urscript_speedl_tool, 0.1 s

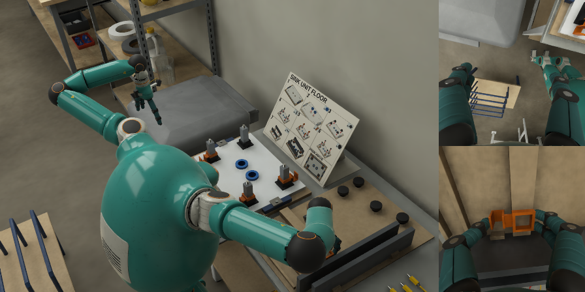R 215 1257 922, 8 100 4, 87 -9 49, 70, tips 0 -44 146, 12 43 147, -12 43 147. L -389 1082 1540, 0 100 0, 63 0 -78, 126, tips 0 75 145, 12 -74 147, -12 -74 147. Base. Camera 2158, -6 64 77, 100 9 0

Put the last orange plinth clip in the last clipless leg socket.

speedl(in_tool([0.000, 0.000, 0.000, 0.00, 0.00, 0.00]), a=5) # right
rq_move(146) # right
set_thumb([0.000, 0.000, 0.000]) # right
set_index([0.000, 0.000, 0.000]) # right
set_middle([0.000, 0.000, 0.000]) # right
speedl(in_tool([0.000, 0.000, 0.000, 0.00, 0.00, 0.00]), a=5) # left
rq_move(0) # left
set_thumb([0.000, 0.000, 0.000]) # left
set_index([0.000, 0.000, 0.000]) # left
set_middle([0.000, 0.000, 0.000]) # left
set_base([0.000, 0.000, 0.00])
